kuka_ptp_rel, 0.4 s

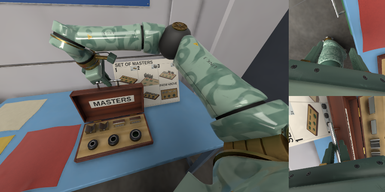R joints 128 19 -102 82 -138 129 -51, 602 -164 1034, 24 -40 -88, -83 38 -40, 14. L joints 79 68 -56 131 -137 130 -135, 405 290 909, 1 -1 -100, 51 -86 1, 70. Torso joints 214. Base. Head -38 38. Camera 190 -53 1260, 62 -49 -62, -62 -79 0

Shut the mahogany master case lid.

R: PTP_REL {A1 3.78, A2 -0.71, A3 -0.61, A4 13.45, A5 1.42, A6 2.93, A7 12.14}
R: GRIP(14.0)
